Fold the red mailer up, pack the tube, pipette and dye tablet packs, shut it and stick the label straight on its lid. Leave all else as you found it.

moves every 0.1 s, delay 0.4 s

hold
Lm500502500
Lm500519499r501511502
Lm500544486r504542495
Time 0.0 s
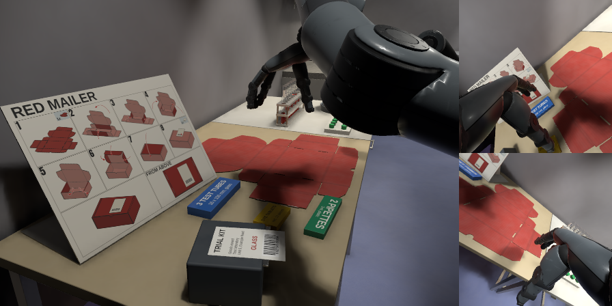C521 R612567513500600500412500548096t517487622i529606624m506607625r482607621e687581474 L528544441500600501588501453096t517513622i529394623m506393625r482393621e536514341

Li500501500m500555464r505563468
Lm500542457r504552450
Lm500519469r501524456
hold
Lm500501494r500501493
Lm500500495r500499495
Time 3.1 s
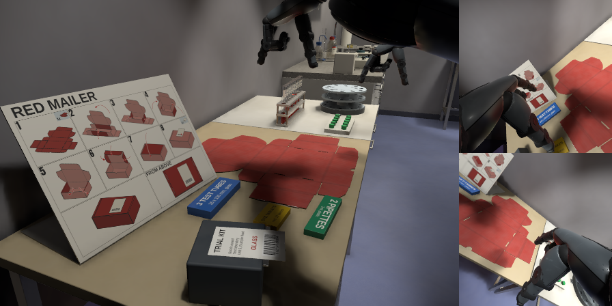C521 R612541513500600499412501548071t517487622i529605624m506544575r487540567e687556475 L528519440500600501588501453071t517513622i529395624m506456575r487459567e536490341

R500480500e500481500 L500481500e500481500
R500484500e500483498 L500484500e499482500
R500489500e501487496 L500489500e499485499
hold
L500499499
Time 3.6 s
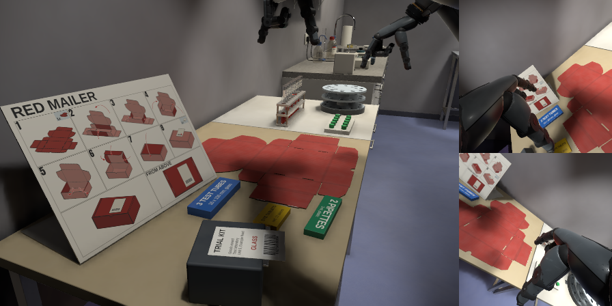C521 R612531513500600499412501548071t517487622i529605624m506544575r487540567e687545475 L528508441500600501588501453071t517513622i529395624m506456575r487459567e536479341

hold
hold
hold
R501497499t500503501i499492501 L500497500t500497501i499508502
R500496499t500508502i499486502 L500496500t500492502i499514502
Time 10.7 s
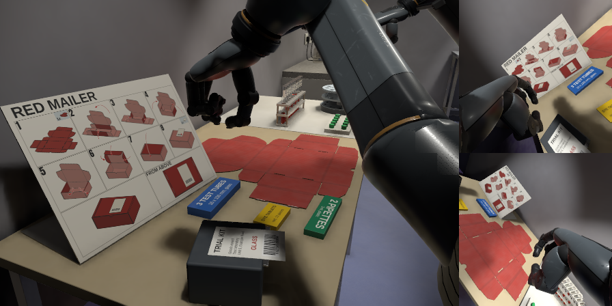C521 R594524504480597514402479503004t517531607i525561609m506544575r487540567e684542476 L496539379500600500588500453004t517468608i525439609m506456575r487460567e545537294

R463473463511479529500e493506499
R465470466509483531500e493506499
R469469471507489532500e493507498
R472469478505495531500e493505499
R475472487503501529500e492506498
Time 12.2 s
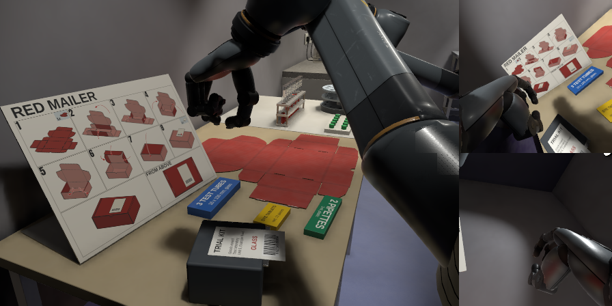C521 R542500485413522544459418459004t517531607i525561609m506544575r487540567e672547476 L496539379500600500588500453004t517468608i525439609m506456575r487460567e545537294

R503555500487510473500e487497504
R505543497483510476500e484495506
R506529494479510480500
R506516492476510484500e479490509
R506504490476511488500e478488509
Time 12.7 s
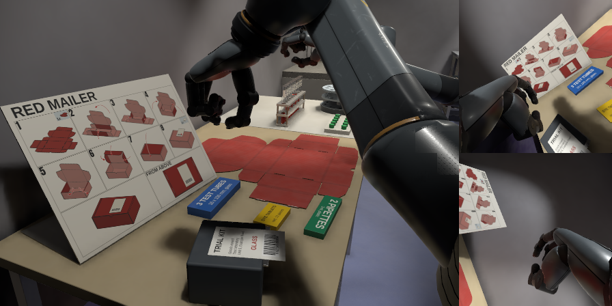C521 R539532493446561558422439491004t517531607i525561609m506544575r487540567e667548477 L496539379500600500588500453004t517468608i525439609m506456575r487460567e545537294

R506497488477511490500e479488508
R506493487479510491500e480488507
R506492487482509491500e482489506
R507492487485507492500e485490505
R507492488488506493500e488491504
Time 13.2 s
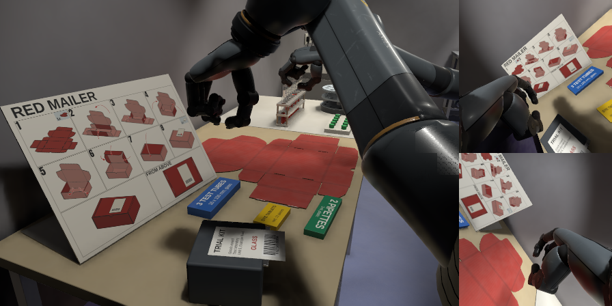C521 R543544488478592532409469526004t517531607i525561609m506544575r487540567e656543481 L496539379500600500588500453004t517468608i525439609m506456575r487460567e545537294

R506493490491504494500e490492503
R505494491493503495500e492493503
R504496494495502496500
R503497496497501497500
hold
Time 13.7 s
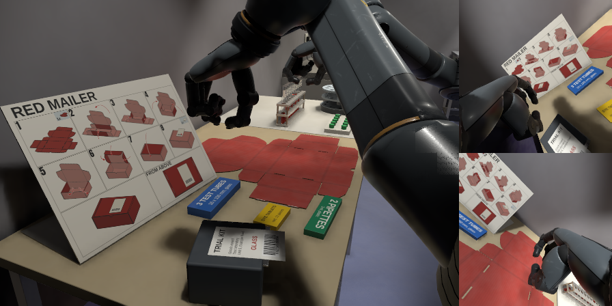C521 R547540480495600506411493545004t517531607i525561609m506544575r487540567e649538483 L496539379500600500588500453004t517468608i525439609m506456575r487460567e545537294

hold
hold
B500500499
B500500495
B500500488
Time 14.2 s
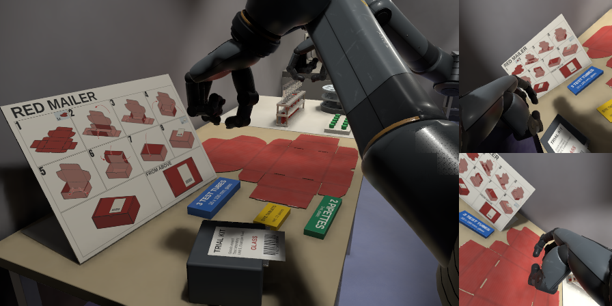C521 R549539478500600500412500547004t517531607i525561609m506544575r487540567e647537484 L496539379500600500588500453004t517468608i525439609m506456575r487460567e545537294

L500500500 B500500479
R501500501 B500500471
R501500502500501500500 B500500465
L501500501 B500500459
R501500500 B500500452
R501500500 L500500501500501500500 B500500446
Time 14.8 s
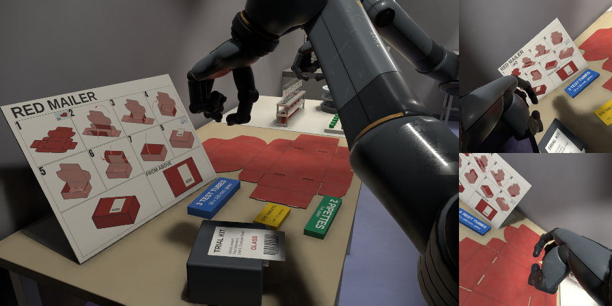C521 R555539483500600500414500552004t517531607i525561609m506544575r487540567e654537484 L497539387500600500585500448004t517468608i525439609m506456575r487460567e541537300

B500500442
L501499501 B500500436
R501500500 B500500431
B500500427
R501500500 B500500424
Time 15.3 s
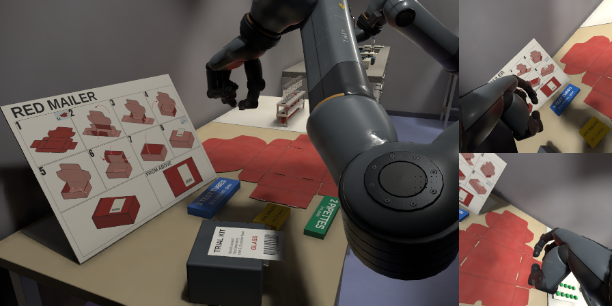C521 R580539498500600500426500567004t517531607i525561609m506544575r487540567e676536481 L504539414500600500574500433004t517468608i525439609m506456575r487460567e532537320

L501500500 B500500421
B500500418
B500500415
B500500414
B500500413
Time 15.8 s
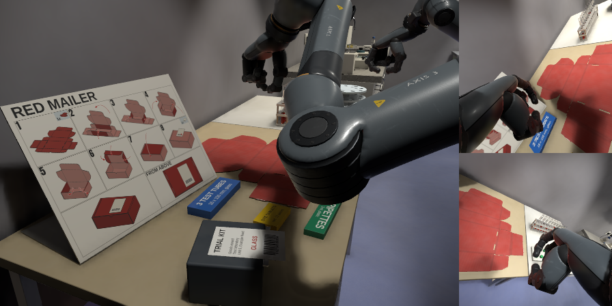C521 R619539511500600500447500585004t517531607i525561609m506544575r487540567e708537468 L524539451500600500553500415004t517468608i525439609m506456575r487460567e525537353

B500500413
B500500414
B500500417
B500500419
B500500421
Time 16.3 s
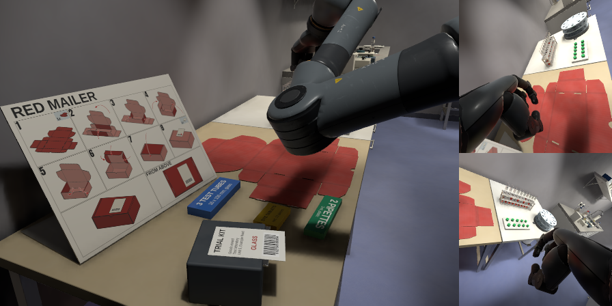C521 R668539513500600500476500597004t517531607i525561609m506544575r487540567e739537444 L559539486500600500524500403004t517468608i525439609m506456575r487460567e529537392

B500500425
B500500428
B500500433
B500500437
B500500444
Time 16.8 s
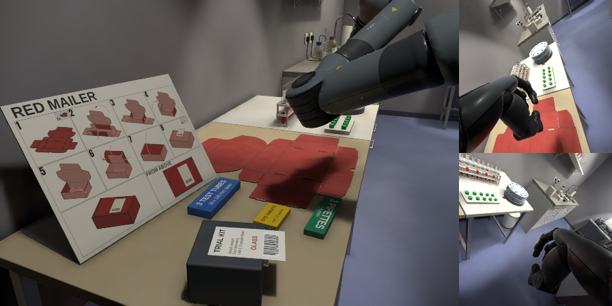C521 R712539500500600500506500600004t517531607i525561609m506544575r487540567e759537414 L600539507500600500494500400004t517468608i525439609m506456575r487460567e544537426

B500500450
B500500456
L498500500 B500500462
R499499500 B500500469
B500500476
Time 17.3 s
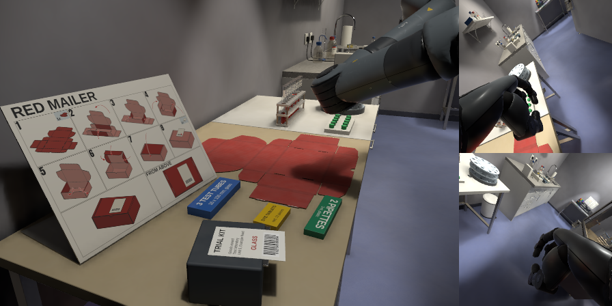C521 R742539482500600500528500596004t517531607i525561609m506544575r487540567e768537387 L634539514499600500472500404004t517468608i525439609m506456575r487460567e561537448

R498500501 B500500483
L498500500 B500500491
R499500501 B502500497
B510500500
B523500501
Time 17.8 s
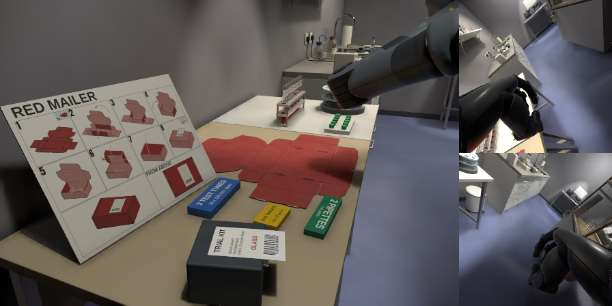C521 R754539471500600500539500592004t517531607i525561609m506544575r487540567e770537374 L651539514500600500461500408004t517468608i525439609m506456575r487460567e571537457

B536500501
B546500500
B554500500
B559500500
B560500500
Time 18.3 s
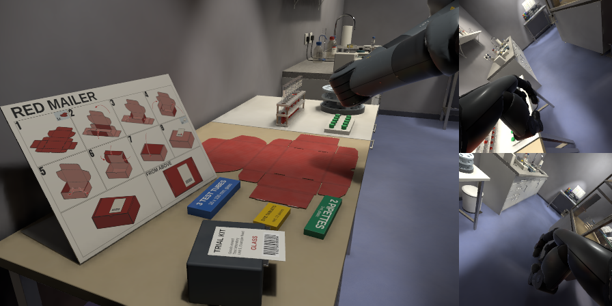C521 R757538478500600500539500592004t517531607i525561609m506544575r487540567e774537382 L654538521500600500461500408004t517468608i525439609m506456575r487460567e574537465

B558500500
B553500500
L500499499 B544500500
B533500500
B520500500
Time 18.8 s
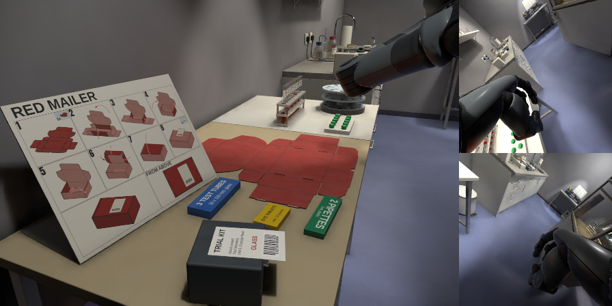C521 R770539507500600500539500592004t517531607i525561609m506544575r487540567e785537410 L666539551500600500461500408004t517468608i525439609m506456575r487460567e586537493

hold
B501500504
B499500511
B500500520
B500500527
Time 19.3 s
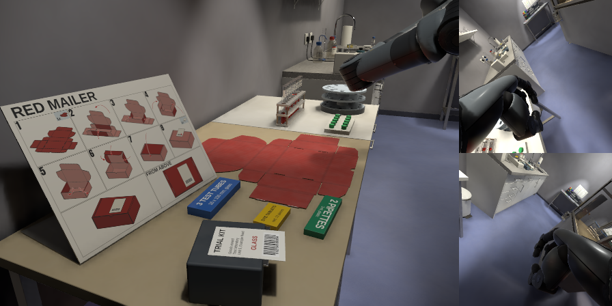C521 R776539522500600499539501592004t517531607i525561609m506544575r487540567e791537425 L672539566499600499461499408004t517468608i525439609m506456575r487460567e592537508

R499500502500499500500 L499501502500499499500 B500500533
L498500500 B500500539
R499499499 B500500546
B500500551
R499500501 B500500556
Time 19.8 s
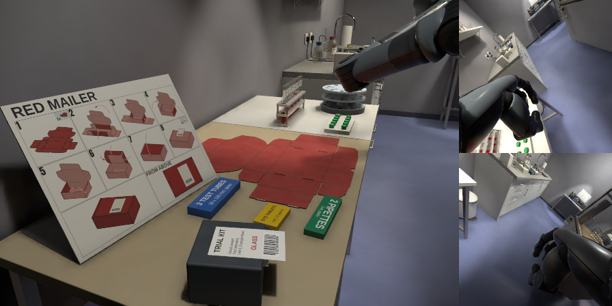C521 R767539529500600500532500595004t517531607i525561609m506544575r487540567e790537433 L661539565500600500468500405004t517468608i525439609m506456575r487460567e585537501

R499500501 B500500561
L499500500 B500500567
B500500571
R499499499 B500500575
L499500499 B500500578
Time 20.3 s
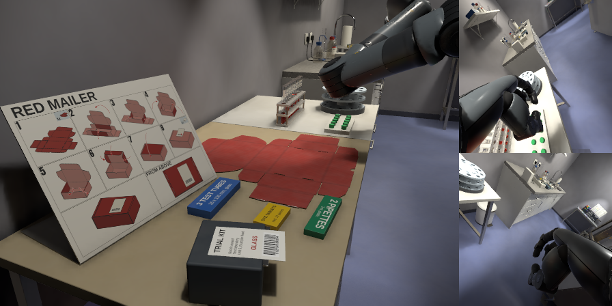C521 R742539546500600500512500599004t517531607i525561609m506544575r487540567e783537457 L631539560500600500488500401004t517468608i525439609m506456575r487460567e569537483

B500500581
B500500583
B500500585
B500500586
B500500586
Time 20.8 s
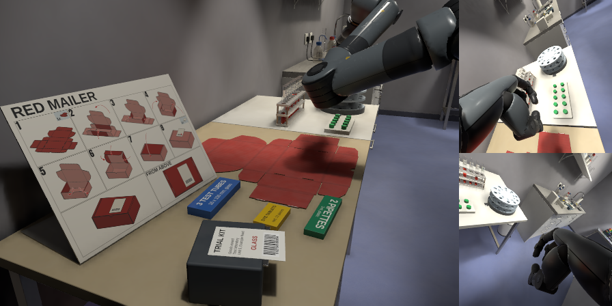C521 R702539561500600500484500599004t517531607i525561609m506544575r487540567e766537487 L591539543500600500516500401004t517468608i525439609m506456575r487460567e553537452

B500500586
B500500585
B500500584
B500500582
B500500580
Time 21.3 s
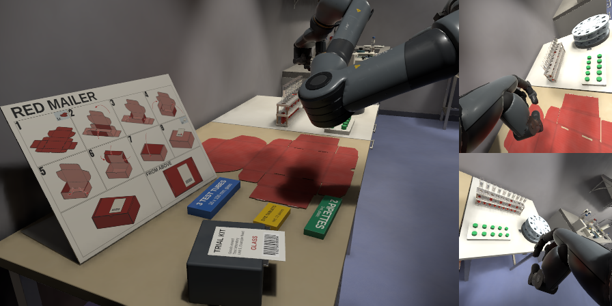C521 R653539564500600500454500589004t517531607i525561609m506544575r487540567e737537514 L553539512500600500546500411004t517468608i525439609m506456575r487460567e546537414

B500500576
B500500572
B500500568
B500500563
B500500558
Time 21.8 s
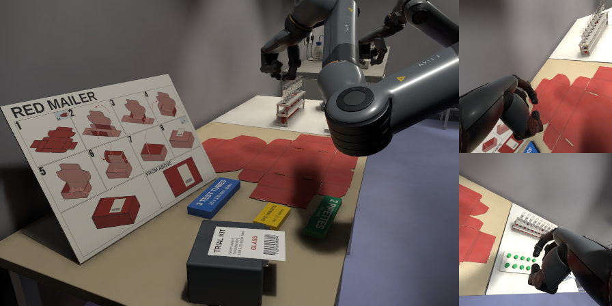C521 R608539552500600500430500571004t517531607i525561609m506544575r487540567e704537529 L528539473500600500570500429004t517468608i525439609m506456575r487460567e551537377

B500500553
B500500547
R501500501 L501500501 B500500541
B500500534
B500500527
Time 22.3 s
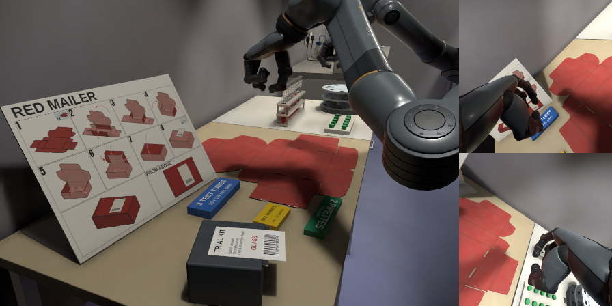C521 R578539534500600500415500553004t517531607i525561609m506544575r487540567e676537534 L518539439500600501585500447004t517468608i525439609m506456575r487460567e562537351

L500499501 B500500520
R501500501 B500500513
R502500501 L500500502 B500500506
hold
hold
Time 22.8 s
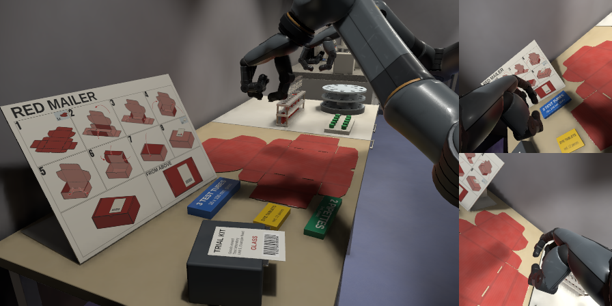C521 R564539523500600500409500542004t517531607i525561609m506544575r487540567e661537534 L516539421500600501591500457004t517468608i525439609m506456575r487460567e570537339

hold
hold
R494520510500503500500 L497519513500497500500
R488541520500505500500 L494538527500495500500
R486551525500506500500 L493547534500494500500
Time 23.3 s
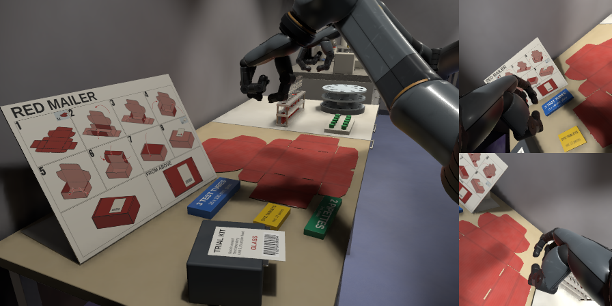C521 R563539522500600500409500541004t517531607i525561609m506544575r487540567e660537534 L516539420500600500591500458004t517468608i525439609m506456575r487460567e571537338

R485551526500506500500 L492547534500494500500
R486551525500506501500 L493547533500494500500
R487550524500506501500 L493546532500494500500
R486549523500506501500 L494546532501494501500
R485550524501506500500 L493547532501494501500
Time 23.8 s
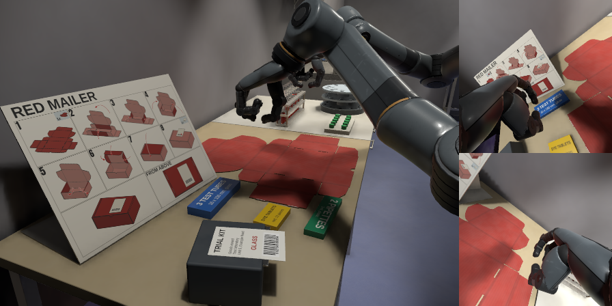C521 R558558531501600500413501549004t517531607i525561609m506544575r487540567e663542532 L513557433501600500594499466004t517468608i525439609m506456575r487460567e570543347

R486548523501506500500 L493548532500493500500
R488541520500506501500 L493544530500494500500e502507530
R493524512 L496529521501496501500
L498513509
L500504502
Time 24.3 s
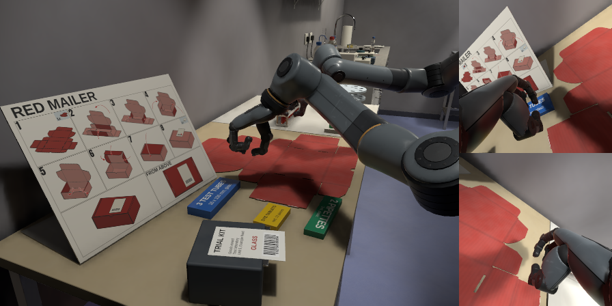C521 R550584544501600500419501558004t517531607i525561609m506544575r487540567e660548527 L509582450501600499597499477004t517468608i525439609m506456575r487460567e571550363

hold
hold
hold
R500501501 L500500501
R501500500
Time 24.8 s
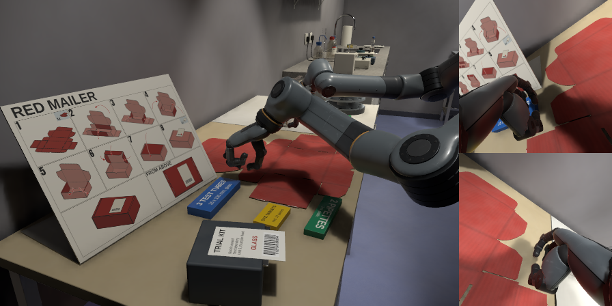C521 R549590547500600500420500560004t517531607i525561609m506544575r487540567e658549525 L508590455500600500598500480004t517468608i525439609m506456575r487460567e571551368

R502507501 L501507500
R503521503 L500522500
R503528502e503505497 L499530501
R501523501 L499524501
R500515500 L500516501
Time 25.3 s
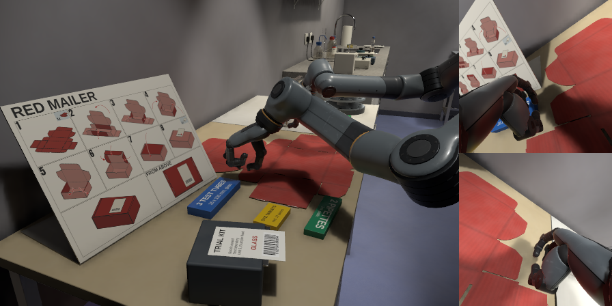C521 R549591547500600500420500560004t517531607i525561609m506544575r487540567e659550525 L508591456500600500598500480004t517468608i525439609m506456575r487460567e572551368

R501511499 L501512500
R500508499 L502512499
hold
Rt500499501
Rt500499502 Lm500501499
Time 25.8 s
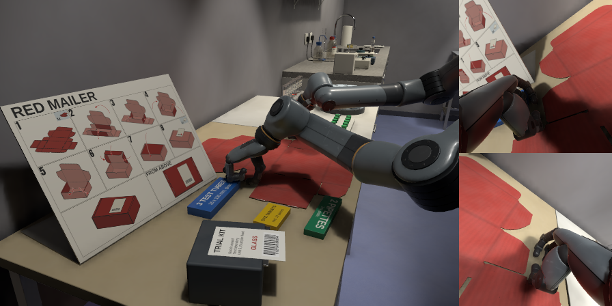C521 R550601548499600500420500560004t517532607i525561608m506544575r487540567e659552523 L508600456498600501598502480004t517468608i525439609m506456575r487460567e574554370

Ri500501501
R499507499 L501510501
R497507495i500501502 L503508505
R495507491t500498503 L504506507
R494506490 L505506509m500501498
R496507492 L503505507
R497507493500500499500 Lm500500499
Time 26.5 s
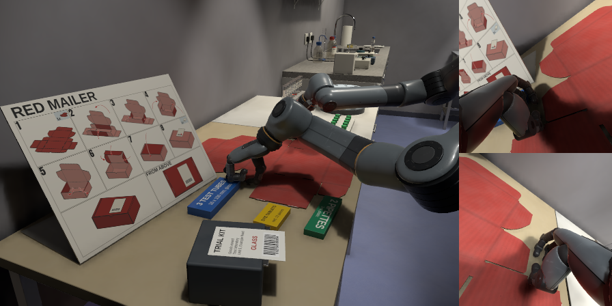C521 R550601548499600500420499560003t517532607i525561608m506544575r487540567e659552523 L508600456497600501598503480005t517469608i525439609m506456576r487460567e574554370

R497505492t501497503 L502501506m500500501
R496500492t501496503 L502496507
R496495492t501496502i500501501 L503492507t500501500
R496491492i500501501 L504488507
R496487490 L505484509e495494503
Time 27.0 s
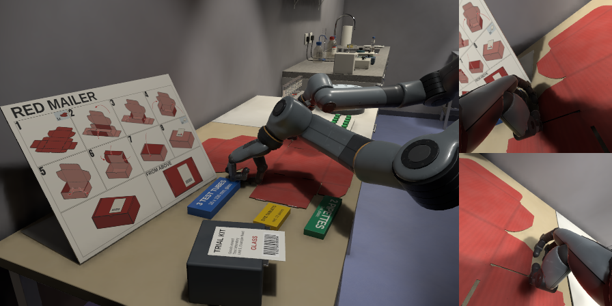C521 R549601546499600501421499561003t517533607i525561609m506544575r487540567e658553522 L509601458499600500598501481003t517468607i525439609m506457574r487460567e574554372

R495484488t500498500i500499499 L506482512
R494485486i500498499 L508484515i500502499
R492488483499496500500t500499499i500497498 L509489517500504499500
R491493481499493500500t500500499 L510493519500507499500i500502500
R490497478498490500500t500502499i500496499 L511496520500510499500i500500501
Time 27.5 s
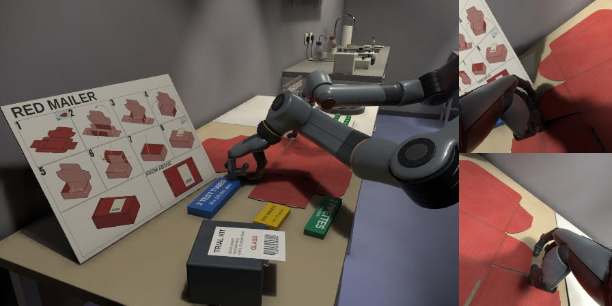C521 R548597545500600501421500562007t518530609i525564611m506544575r487540567e658552523 L509596459499600500598501482005t517469608i525438609m506457575r487460567e572552372

R491501477497488500500t501506498i500494499m500500498r500500498 L512500521501512498500t501497499i500502501m500500499r500500499
R492504476494487500500t501510496i499491498m500500497r500500497 L512503521504513496500t501493498i500505500m500500497r500500497
R493509478492487501500t502514494i499488496m500500497r500500497 L511507519506513495500t501490496i499508499
R494513482492488501500t501510496i499492499m500500497r500500497 L509511515506512495500m500500497r500500497
R494514484492488502500t501504499i500498502m500500497r500500497 L508513515507512496500t499505502i500496505m500500502r500500502
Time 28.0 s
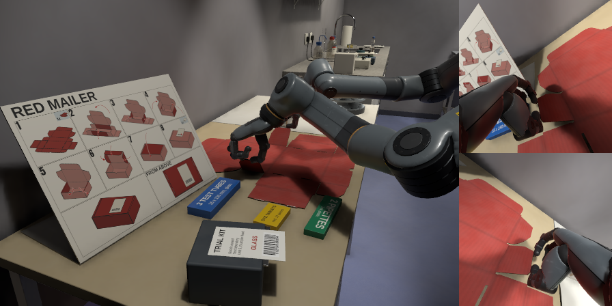C521 R545588540498600501416498555006t517530608i525562607m506544575r487540567e656550524 L511587465498600501596502473005t517469607i525438606m506457575r487460567e571550375

R494516481492487503500t500499502i500501504m500500497r500500497 L509513516508512496500i501493506
R493519480491489503500t500497502i500502504m500500497r500500497e501503498 L509515517508510496500t499508503i501491507
R493522481491494502500t500491504i501508507m500500505r500500505e500505496 L507518517507506496500i501491508
R495526484491497501500i501509507 L505521516507502495500i501491508
R495525486490499502500i501510507m500500506 L505514518509501495500
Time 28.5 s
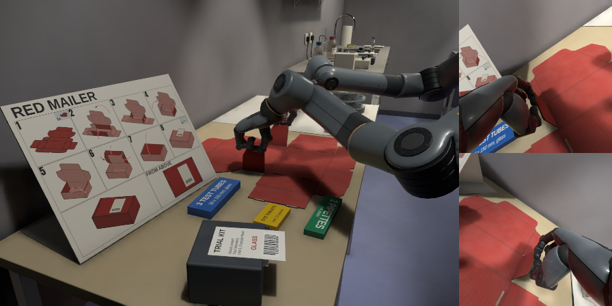C521 R540585530491599487407496536000t518541604i525554603m506544570r487540562e656550524 L516585475504599515588503453000t518463606i525445603m506457573r487460565e571551373

R494514487492500503500i500506503 L507513514507501497500i500498502
R496514487i500504502 L507514510504500499500i500500501
R497512490 L505513507i500502499
R498507496i500500501 L501508504i500503498
R500497502501500500500i500499500 L498497498499500500500i500503498
